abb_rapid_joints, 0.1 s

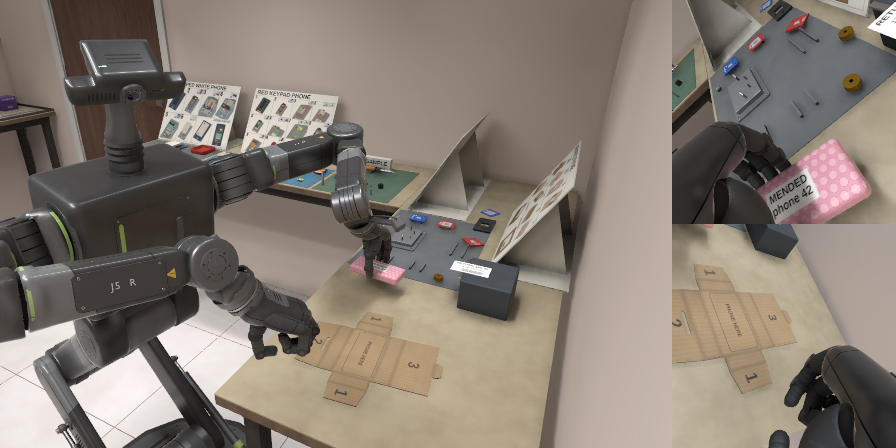R joints 117 35 -103 116 87 -48 29, 434 -6 126, 0 0 -100, 55 84 0, 12, tips 17 28 106, 18 66 108, 6 43 74, -10 40 66, -22 39 60. L joints 120 77 -118 132 71 -114 148, 330 412 57, 0 -1 -100, 11 -99 1, 50, tips 16 -13 124, 21 -79 126, 4 -79 125, -13 -79 121, -27 -74 109. Torso joints 213. Base. Camera 859 -424 633, -56 71 -43, 79 62 0
T_ROB_R: MoveAbsJ [117.1,34.7,-102.8,116.1,87.0,-48.2,29.3], vmax, fine, tool0;
T_ROB_R: g_MoveTo 11.8;
T_ROB_R: Set_thumb [17.3,27.8,106.4];
T_ROB_R: Set_index [17.6,65.9,107.6];
T_ROB_R: Set_middle [5.9,43.3,74.1];
T_ROB_R: Set_ring [-9.8,40.2,65.6];
T_ROB_R: Set_little [-21.5,39.4,59.6];
T_ROB_L: MoveAbsJ [119.8,76.5,-118.1,132.1,71.3,-114.2,147.8], vmax, fine, tool0;
T_ROB_L: g_MoveTo 50.4;
T_ROB_L: Set_thumb [15.9,-13.4,124.5];
T_ROB_L: Set_index [21.2,-78.6,125.6];
T_ROB_L: Set_middle [3.7,-79.0,125.3];
T_ROB_L: Set_ring [-12.6,-79.3,121.5];
T_ROB_L: Set_little [-27.5,-74.1,109.4];
Set_torso [212.6];
Set_base [0.0,0.0,0.0];

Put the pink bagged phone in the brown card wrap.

T_ROB_R: MoveAbsJ [116.8,34.8,-102.4,116.1,86.9,-48.5,29.2], vmax, fine, tool0;
T_ROB_R: g_MoveTo 11.5;
T_ROB_R: Set_thumb [17.4,27.6,106.5];
T_ROB_R: Set_index [16.9,65.5,107.7];
T_ROB_R: Set_middle [5.8,43.6,73.9];
T_ROB_R: Set_ring [-9.9,40.2,65.7];
T_ROB_R: Set_little [-21.3,39.5,59.2];
T_ROB_L: MoveAbsJ [126.0,74.7,-118.3,135.4,71.3,-113.5,138.5], vmax, fine, tool0;
T_ROB_L: g_MoveTo 35.4;
T_ROB_L: Set_thumb [16.7,-40.4,119.4];
T_ROB_L: Set_index [21.0,-63.4,123.4];
T_ROB_L: Set_middle [4.0,-70.1,123.7];
T_ROB_L: Set_ring [-12.6,-76.0,120.9];
T_ROB_L: Set_little [-27.4,-74.0,109.4];
Set_base [0.0,0.1,0.0];
